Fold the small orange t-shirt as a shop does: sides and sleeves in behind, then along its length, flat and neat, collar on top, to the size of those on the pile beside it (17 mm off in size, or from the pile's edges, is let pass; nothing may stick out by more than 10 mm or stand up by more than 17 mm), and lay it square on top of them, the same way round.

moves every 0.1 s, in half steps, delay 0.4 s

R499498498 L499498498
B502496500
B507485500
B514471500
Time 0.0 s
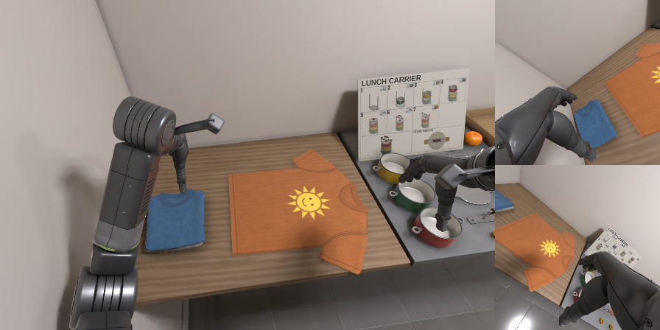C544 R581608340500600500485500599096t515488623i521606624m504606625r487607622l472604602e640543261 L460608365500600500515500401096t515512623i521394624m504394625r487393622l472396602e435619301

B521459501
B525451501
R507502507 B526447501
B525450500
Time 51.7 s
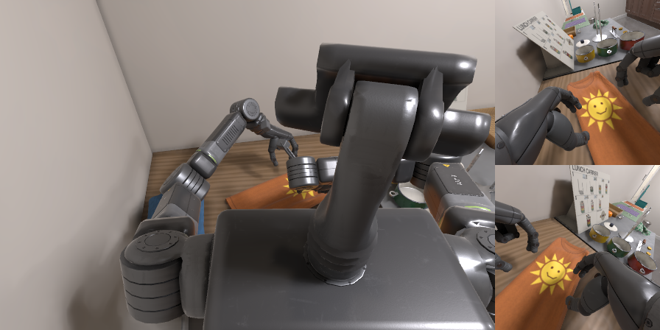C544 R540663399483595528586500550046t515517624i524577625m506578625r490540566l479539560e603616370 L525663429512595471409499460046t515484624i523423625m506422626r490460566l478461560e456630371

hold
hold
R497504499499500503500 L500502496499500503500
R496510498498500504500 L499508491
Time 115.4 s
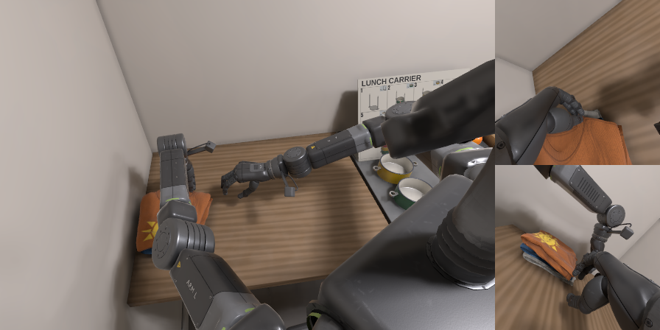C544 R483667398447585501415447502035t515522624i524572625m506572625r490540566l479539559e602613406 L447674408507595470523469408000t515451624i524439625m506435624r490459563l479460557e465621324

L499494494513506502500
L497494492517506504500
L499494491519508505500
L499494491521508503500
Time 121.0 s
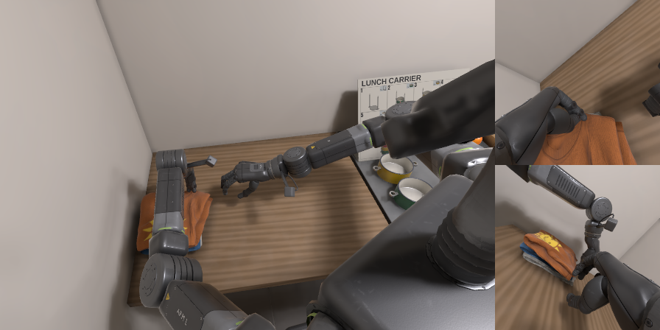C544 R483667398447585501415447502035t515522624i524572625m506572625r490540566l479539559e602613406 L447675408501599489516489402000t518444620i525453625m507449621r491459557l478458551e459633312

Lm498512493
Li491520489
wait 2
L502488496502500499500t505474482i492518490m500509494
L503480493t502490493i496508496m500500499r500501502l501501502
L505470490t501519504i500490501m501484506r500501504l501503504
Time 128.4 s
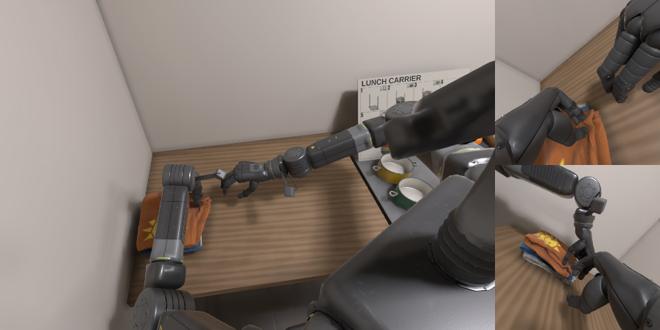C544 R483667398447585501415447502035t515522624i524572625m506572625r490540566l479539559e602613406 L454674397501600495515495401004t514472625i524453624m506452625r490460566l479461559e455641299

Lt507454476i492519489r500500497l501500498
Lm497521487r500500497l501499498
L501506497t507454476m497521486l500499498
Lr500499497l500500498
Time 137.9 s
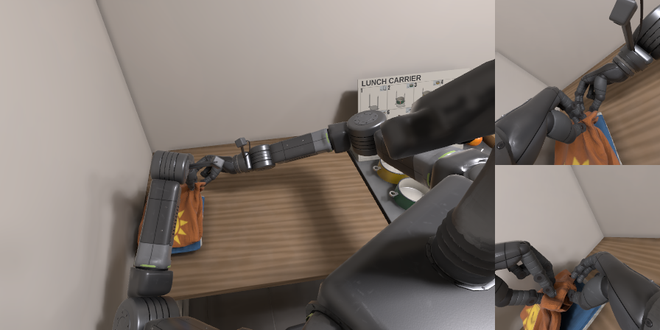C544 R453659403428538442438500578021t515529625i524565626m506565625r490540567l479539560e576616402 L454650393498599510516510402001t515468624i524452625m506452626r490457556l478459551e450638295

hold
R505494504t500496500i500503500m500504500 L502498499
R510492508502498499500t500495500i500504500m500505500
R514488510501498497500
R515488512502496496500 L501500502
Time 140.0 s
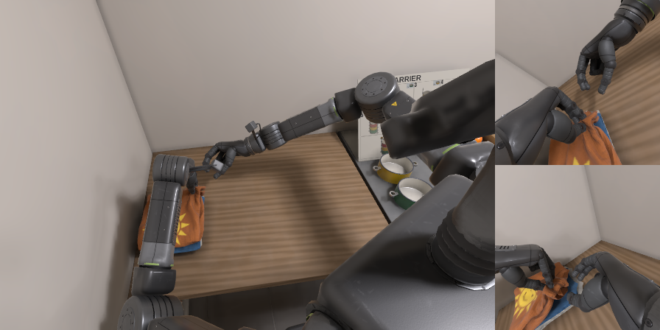C544 R466655410442555440427497569030t515524625i524569626m506570625r490540567l479539560e578592405 L453656395499600507516507401001t515468624i524453625m506452626r490457556l478459551e451639296

R525496491528484492500 L499524498496500500500
R523496488530484491500 L500522496
R520496487530484491500 L500518493496500498500
R519498486528486492500 L501516490494500499500
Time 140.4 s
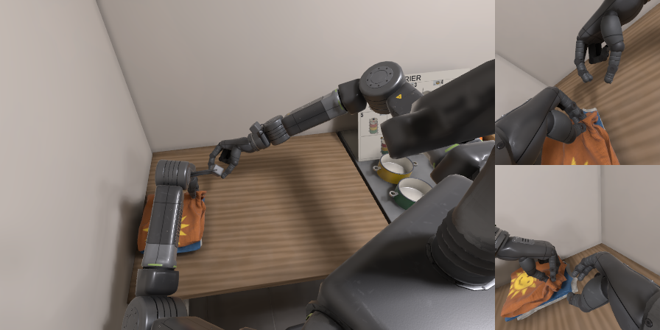C544 R472655410452569447420490559030t515524625i524569626m506570625r490540567l479539560e580586405 L452663396499600505516505401001t515468624i524453625m506452626r490457556l478459551e452641296

R517498485526486493500 L500514486494500499500
R517498485526486493500 L502512485496500500500
R515498486525488494500 L502510485496500500500
R514496484522488494500 L503508486496500500500
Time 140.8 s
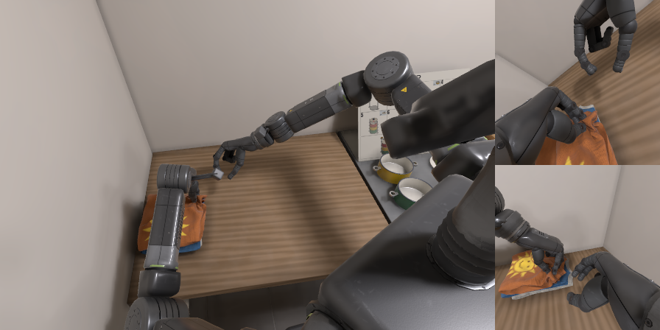C544 R477655409461581456414484548030t515524625i524569626m506570625r490540567l479539560e581580405 L452667395500600502516502401001t515468624i524453625m506452626r490457556l478459551e453642296

R513498487518490496500 L503508486494500499500
R510498489514492496500 L503506489
R506498494509496499500 L502504492
hold
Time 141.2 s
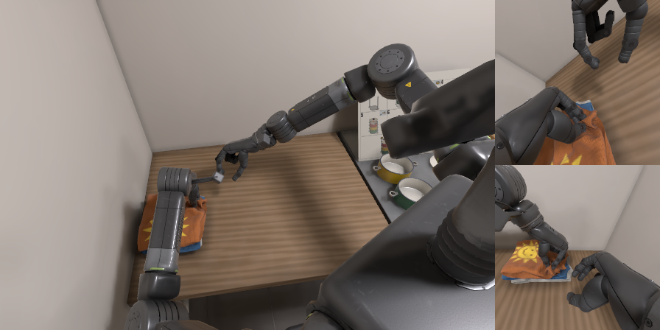C544 R480656407467589468410480538030t515524625i524569626m506570625r490540567l479539560e581575404 L452670393500600499516499401001t515468624i524453625m506452626r490457556l478459551e453643294

R501498497 L501500497
hold
hold
hold
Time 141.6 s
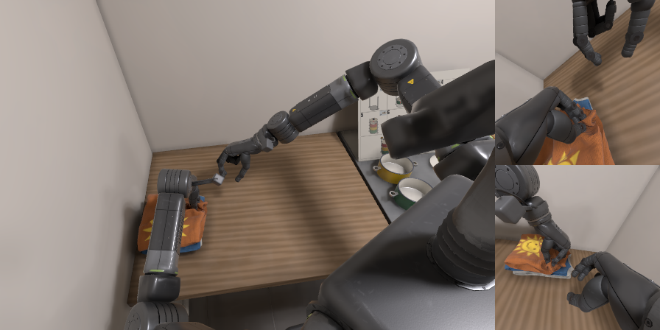C544 R481656405470592474408479532030t515524625i524569626m506570625r490540567l479539560e582573404 L453671391501600497516497401001t515468624i524453625m506452626r490457556l478459551e453643294

Lt506455477
L500498500t505465485i495512494m498512491r500501502l500500501
L501498502t502488496i499494500m500494497r500502506l501502505
L500496504t500504499i500484500m500481500r500503507
L500496504t500507500i500485500m499481500r500501507l501502507
L499494506t500511501i499483499m499484501
L499492506t500506501i499491500m500495500r500499503l500500503
L497488507t500502500i499497500r500500502
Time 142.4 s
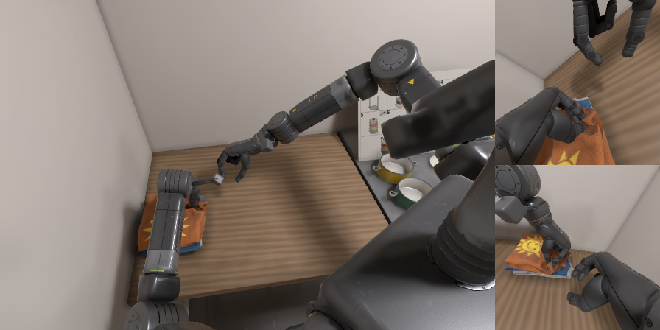C544 R481656405470592474408479532030t515524625i524569626m506570625r490540567l479539560e582573404 L453671392501600497516497401002t515467624i525450625m507450625r490458558l478459552e453643294

L497486507m500502500
L495482508t500499500m500502500
L495482508t500498500i500499500m500501500
L494482509498502501500t501492499i500502500m500503499r500500499l500500499
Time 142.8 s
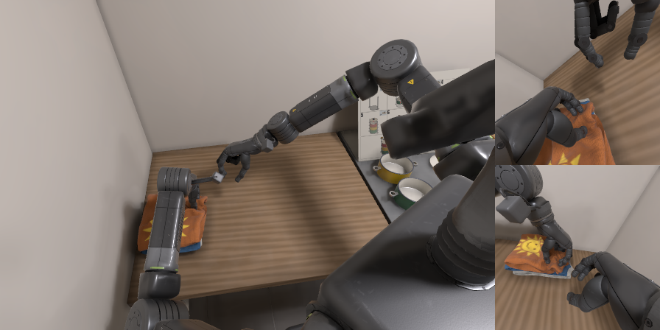C544 R481656405470592474408479532030t515524625i524569626m506570625r490540567l479539560e582573404 L452671393501600497516496401029t515474624i524431625m506430625r490459565l479461559e453642295

L492480510t501486497i499506499m500506498r500500497l500500497
L492480510497500499500t500502500i500501500m500500501r500500501l500500501
L496486505497500499500m500498501r500500501l500500501
L498492501
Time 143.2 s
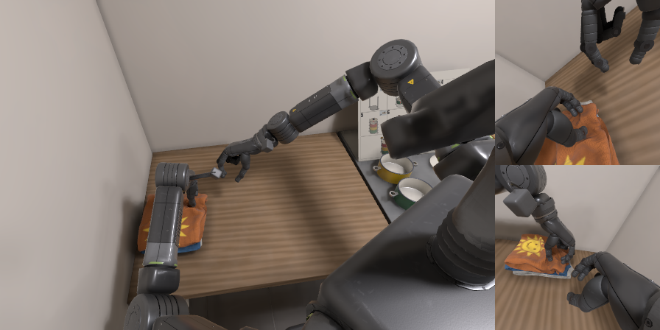C544 R481656405470592474408479532030t515524625i524569626m506570625r490540567l479539560e582573404 L451668394501600497516497401026t515474624i523432625m506432625r490460566l479461559e453641297

hold
hold
L498500504
L495504508497498499500
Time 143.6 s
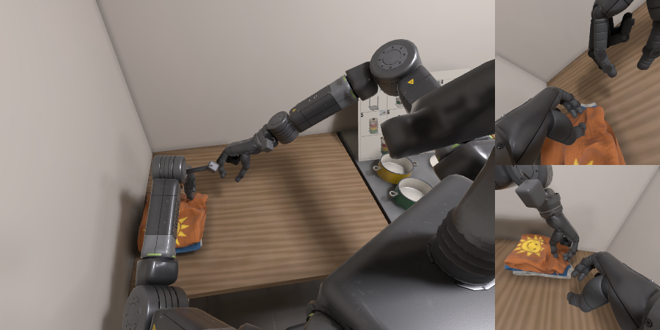C544 R481656405470592474408479532030t515524625i524569626m506570625r490540567l479539560e582573404 L450665396501600495515495401021t515470624i523434625m506434625r490460566l478461559e453638300

L491508512494498499500
L492512514492498498500
L492516514493500500500
L495520510
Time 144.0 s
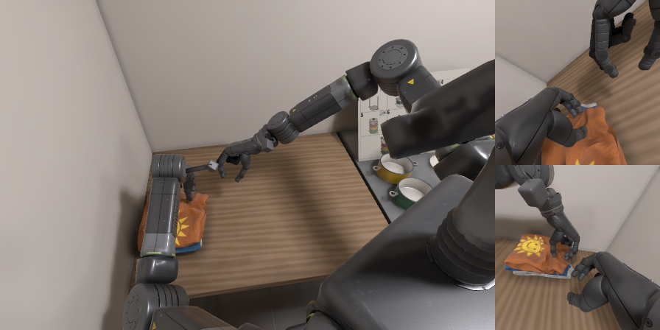C544 R481656405470592474408479532030t515524625i524569626m506570625r490540567l479539560e582573404 L449665397501600494515494401026t515474624i523433625m506433625r490460566l478461559e453638300

L494520506497500499500
L497516502497500499500
L498510501
hold
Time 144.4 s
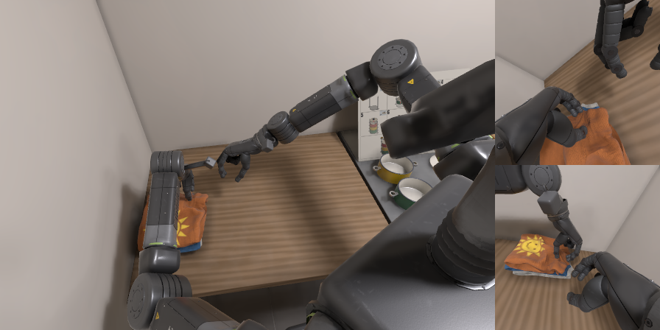C544 R481656406470592474408479532030t515524625i524569626m506570625r490540567l479539560e582573404 L448668399502599489516489402026t515474624i523433625m506433625r490460566l478461559e454636304

hold
hold
hold
L501502497t500500501
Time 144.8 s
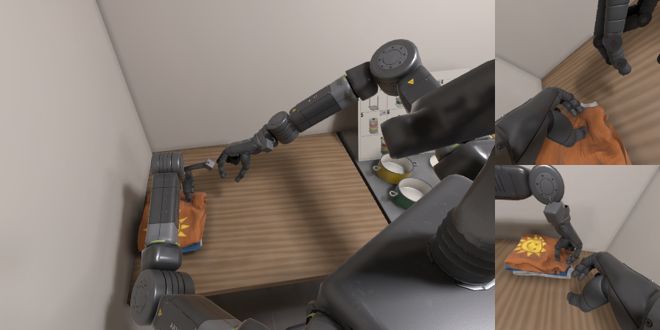C544 R481656405470592474408479532030t515524625i524569626m506570625r490540567l479539560e582573404 L447671400502599488516488402026t515474624i523433625m506433625r490460566l478461559e455635306

L501506497
L501510497
L501510497
L502510499
L502510499
L502512499t500499499
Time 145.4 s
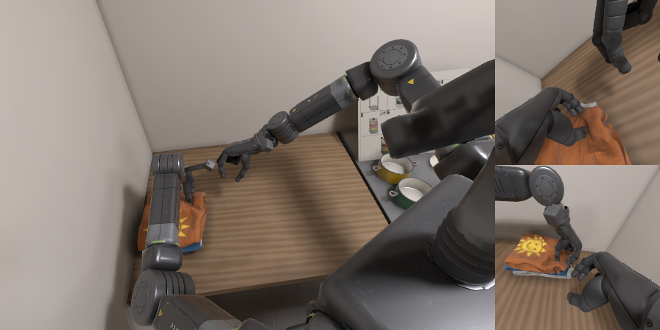C544 R481656405470592474408479532030t515524625i524569626m506570625r490540567l479539560e582573404 L447672400502599488516488402026t515474625i523433625m506433625r490460566l478461559e455636306

L502498499
L501496497
Lm500498501
hold
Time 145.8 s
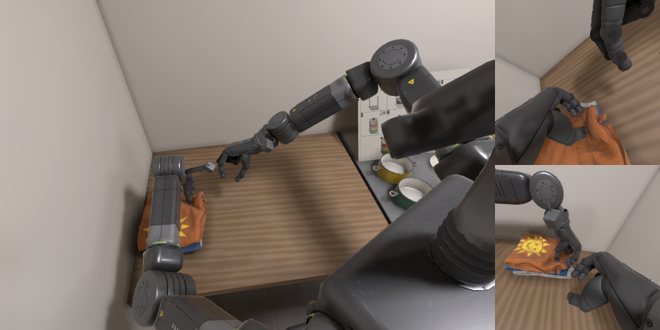C544 R481656405470592474408479532030t515524625i524569626m506570625r490540567l479539560e582573404 L447674400502599488516488402026t515474625i523433625m506434625r490460566l478461559e456636306

Lt501499500
hold
hold
L502500499498500501500
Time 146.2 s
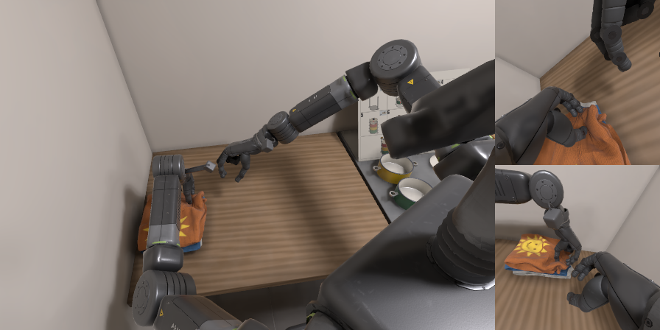C544 R481656405470592474408479532030t515524625i524569626m506570625r490540567l479539560e582573404 L447674400502599488516488402026t515474624i523433625m506433625r490460566l478461559e456636306

L502502499496500500500
L500504500494500499500
L500504500493500497500m500498500
L500504500492500498500
L502504499493500500500
L502504499493500500500
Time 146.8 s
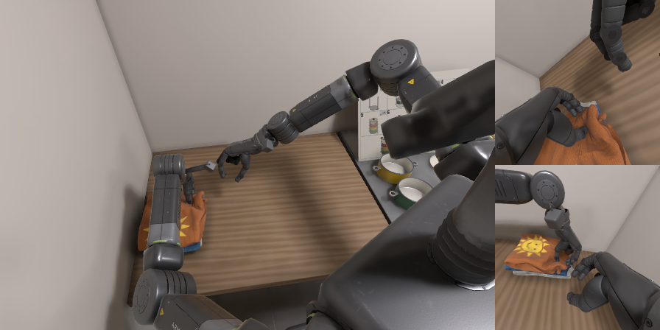C544 R481656405470592474408479532030t515524625i524569626m506570625r490540567l479539560e582573404 L447674400502599486516486402025t515474624i523433625m506433625r490460566l478461559e456636306

L502506499493500500500m501497502
L502506499492500498500i501499501
L501506497492500498500
L501506497492500498500m500496502
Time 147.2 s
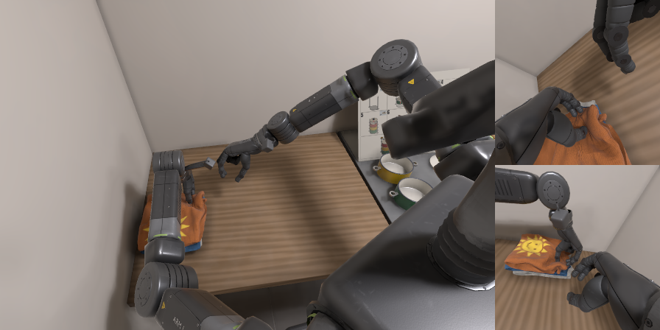C544 R481656405470592474408479532030t515524625i524569626m506570625r490540567l479539560e582573404 L447674401503598482515482403025t515474624i523433625m506434624r490460566l478461559e457634309

L502506496i500498501
Lt500500501
Li500497501m500495502
L501506494
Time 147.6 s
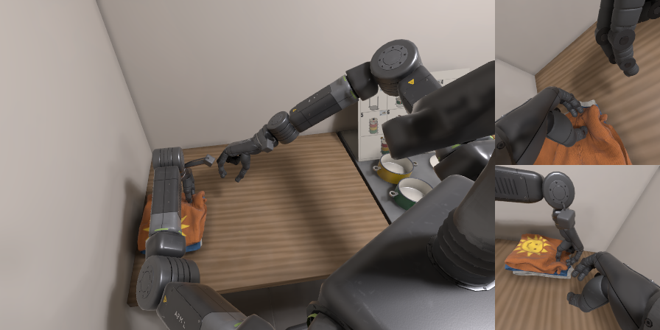C544 R481656405470592474408479532030t515524625i524569626m506570625r490540567l479539560e582573404 L447674401504598478515478404025t515474624i524434625m507434625r490460566l478461559e457632311

hold
Li501497500
Lt500500499
Li501497500m500495502
Lt500497499i500498500m500496501
Lt500495500i500504500m500504501
L502504496m500504500
Lt500496500m500505500
